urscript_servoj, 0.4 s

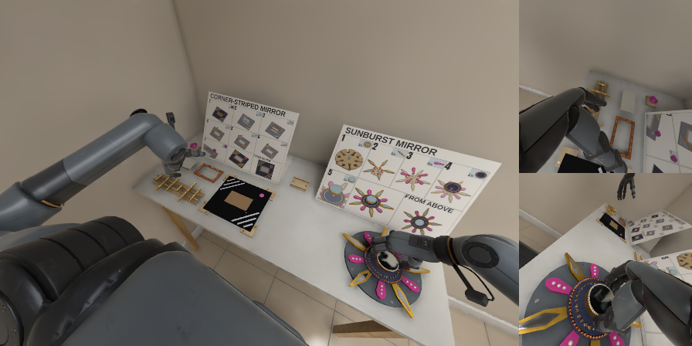R joints 32 73 -49 117 98 -52 -49, 467 -188 43, 0 -1 -100, 8 100 -1, 49, tips 14 13 123, 27 80 125, 6 76 124, -14 43 56. L joints -42 63 40 127 -135 88 -28, 375 510 164, 70 7 -71, 53 -72 45, 96, tips 17 13 122, 29 -106 123, 6 -107 125, -18 -107 121. Torso joints 640. Base. Camera 117 42 613, 57 36 -74, 54 -84 0
servoj([0.5588, 1.2754, -0.8608, 2.0385, 1.7039, -0.9143, -0.8497]) # right
rq_move(125) # right
set_thumb([0.014, 0.013, 0.123]) # right
set_index([0.027, 0.080, 0.125]) # right
set_middle([0.006, 0.076, 0.124]) # right
set_ring([-0.014, 0.043, 0.056]) # right
servoj([-0.7247, 1.0990, 0.7042, 2.2240, -2.3581, 1.5300, -0.4820]) # left
rq_move(0) # left
set_thumb([0.017, 0.013, 0.122]) # left
set_index([0.029, -0.106, 0.123]) # left
set_middle([0.006, -0.107, 0.125]) # left
set_ring([-0.018, -0.107, 0.121]) # left
set_torso([0.640])
set_base([0.000, 0.000, 0.0000])

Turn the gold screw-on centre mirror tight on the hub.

servoj([0.5619, 1.2976, -0.8455, 2.0641, 1.7124, -0.9164, -0.8238]) # right
rq_move(111) # right
set_thumb([0.014, 0.010, 0.123]) # right
set_index([0.027, 0.084, 0.124]) # right
set_middle([0.006, 0.079, 0.125]) # right
set_ring([-0.013, 0.042, 0.057]) # right
servoj([-0.7259, 1.0980, 0.7052, 2.2245, -2.3582, 1.5293, -0.4825]) # left
set_index([0.029, -0.106, 0.124]) # left
set_base([0.000, 0.000, 0.0003])
